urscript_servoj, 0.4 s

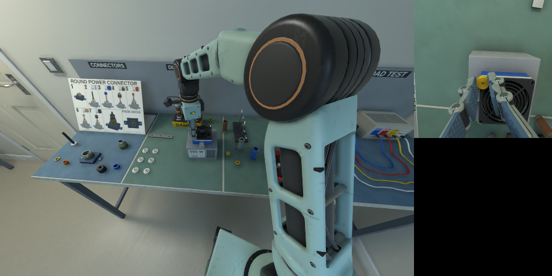R joints -41 27 10 86 -4 67 103, 382 398 148, -1 1 -100, 78 63 0, 18. Torso joints 303. Camera -6 166 590, 64 27 -72, 38 -92 0
servoj([-0.7132, 0.4770, 0.1783, 1.4972, -0.0768, 1.1708, 1.7890])
rq_move(221)
set_torso([0.303])

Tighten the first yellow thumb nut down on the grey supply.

servoj([-0.8454, 0.4726, -0.0032, 1.4929, 0.0153, 1.1774, 2.6084])
rq_move(235)
